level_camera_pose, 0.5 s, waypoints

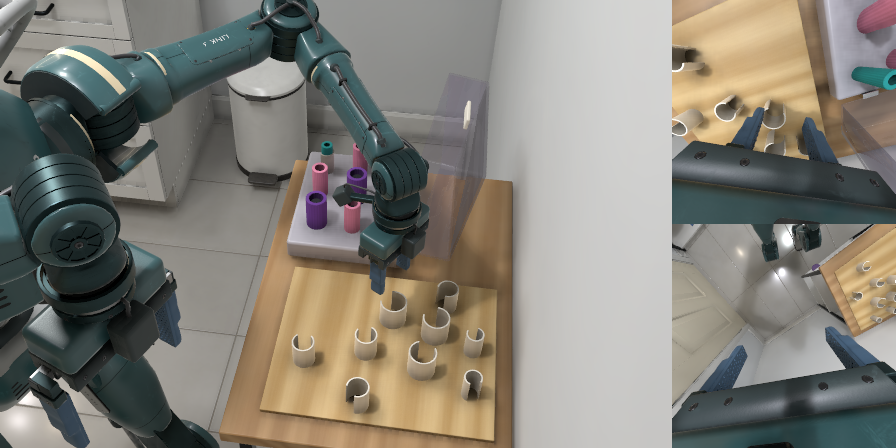R -185 598 391, 0 100 0, 52 0 85, 110. L 83 947 812, -1 100 1, 64 0 77, 54. Base. Camera 1040, 0 72 70, 100 0 0
R454649348500600500552500585110 L521737453499600501564500577054 B500500500

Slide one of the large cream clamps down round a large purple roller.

L522743447500600500565500576054
